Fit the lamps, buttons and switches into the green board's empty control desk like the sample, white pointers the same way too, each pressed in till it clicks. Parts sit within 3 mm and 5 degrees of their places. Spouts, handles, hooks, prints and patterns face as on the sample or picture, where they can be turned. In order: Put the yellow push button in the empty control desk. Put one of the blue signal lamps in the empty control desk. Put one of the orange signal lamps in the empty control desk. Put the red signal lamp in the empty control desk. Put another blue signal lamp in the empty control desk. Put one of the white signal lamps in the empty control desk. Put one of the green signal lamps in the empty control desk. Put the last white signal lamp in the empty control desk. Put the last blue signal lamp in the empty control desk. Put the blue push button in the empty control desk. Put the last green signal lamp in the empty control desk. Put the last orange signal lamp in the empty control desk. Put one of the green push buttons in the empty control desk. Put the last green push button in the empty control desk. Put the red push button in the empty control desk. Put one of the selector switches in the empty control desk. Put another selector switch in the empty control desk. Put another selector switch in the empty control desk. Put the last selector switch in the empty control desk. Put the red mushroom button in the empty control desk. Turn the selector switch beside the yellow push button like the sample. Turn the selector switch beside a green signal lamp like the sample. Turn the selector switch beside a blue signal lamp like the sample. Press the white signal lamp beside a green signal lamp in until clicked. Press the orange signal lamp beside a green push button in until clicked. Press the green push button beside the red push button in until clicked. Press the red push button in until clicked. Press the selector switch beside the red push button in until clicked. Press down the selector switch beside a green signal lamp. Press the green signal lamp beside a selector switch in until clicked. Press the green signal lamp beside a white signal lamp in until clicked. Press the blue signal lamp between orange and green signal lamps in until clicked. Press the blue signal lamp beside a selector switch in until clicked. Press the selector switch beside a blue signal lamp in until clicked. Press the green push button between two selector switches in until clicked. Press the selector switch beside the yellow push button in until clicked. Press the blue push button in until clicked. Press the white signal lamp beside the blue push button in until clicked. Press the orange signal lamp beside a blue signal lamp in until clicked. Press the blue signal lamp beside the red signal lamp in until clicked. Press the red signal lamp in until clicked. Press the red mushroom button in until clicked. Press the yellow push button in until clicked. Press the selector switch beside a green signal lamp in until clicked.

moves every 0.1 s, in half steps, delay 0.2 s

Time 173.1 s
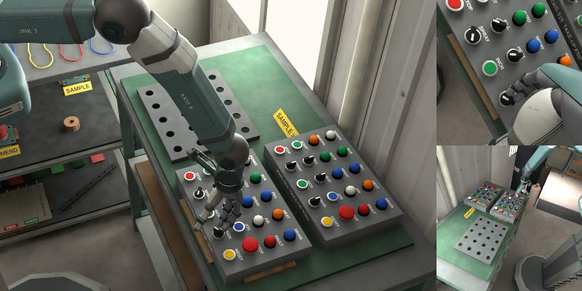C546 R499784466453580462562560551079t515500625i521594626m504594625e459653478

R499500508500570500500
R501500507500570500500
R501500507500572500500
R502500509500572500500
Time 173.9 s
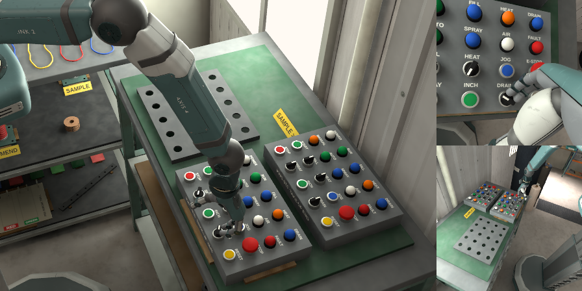C546 R499784471443580521575560472079t515500625i521594626m504594625e458652476

R507500505500568500500
R505500503500566500500
R505500503500560500500
R505500503500544500500
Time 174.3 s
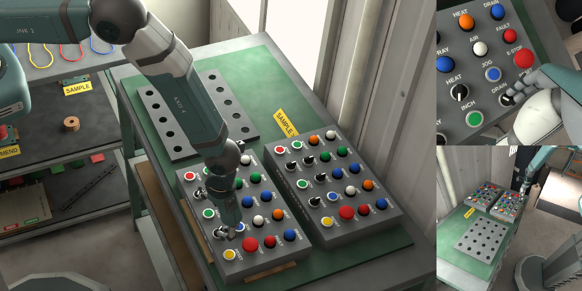C546 R501784473461580546551560439079t515500625i521594626m504594625e457651475

R504500502500528500500
hold
hold
hold
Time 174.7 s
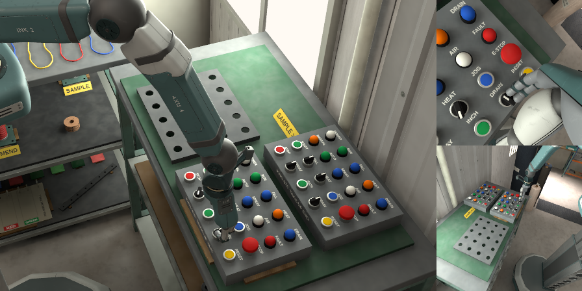C546 R503784474476580555532560427079t515500625i521594626m504594625e457650476

R501500502500512500500
R503500500500520500500
R503500500500514500500
hold
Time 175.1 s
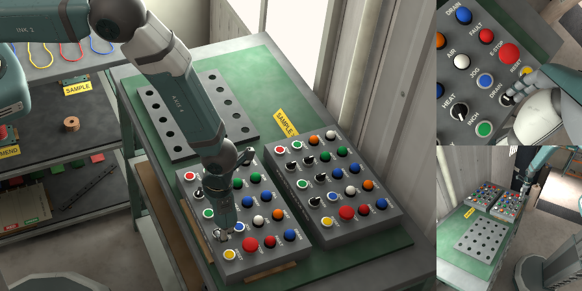C546 R503784474479580557527560425079t515500625i521594626m504594625e457650476

hold
hold
R500500500500506500500
R500498500500510500500
hold
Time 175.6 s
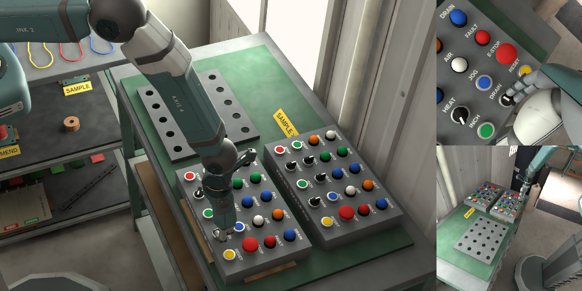C546 R503784474481580557524560424079t515500625i521594626m504594625e457650476

R500500500
hold
hold
R500498497500502500500
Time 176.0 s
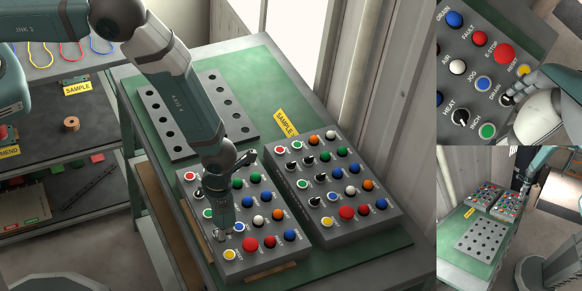C546 R503784474484580558521560423079t515500625i521594626m504594625e457650476

R501494494
R500480497500498500500
R498466504500488500500
R492468519500464500500
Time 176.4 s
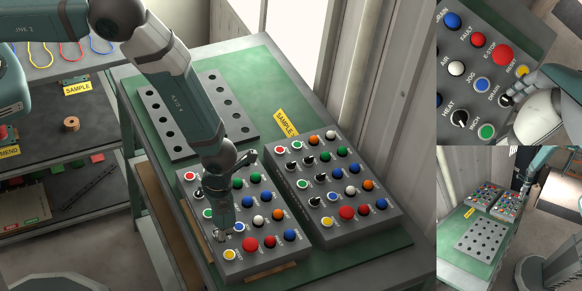C546 R504784474484580558520560423079t515500625i521594626m504594625e457649475

R489478530500440500500
R487492537500428500500
R488498536500424500500
R487500534500422500500
